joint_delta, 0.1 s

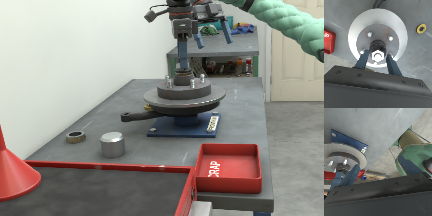R joints 143 65 -118 123 -39 84 -62, 523 -260 218, -19 39 -90, -90 -44 0, 110. L joints 146 9 -129 101 -35 66 55, 657 -101 190, 0 0 -100, -9 -100 0, 49. Torso joints 447. Camera 827 935 373, -9 -95 -29, -99 12 -7

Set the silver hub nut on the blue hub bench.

R500500500499501501500501 L455532557499437538267500 T499
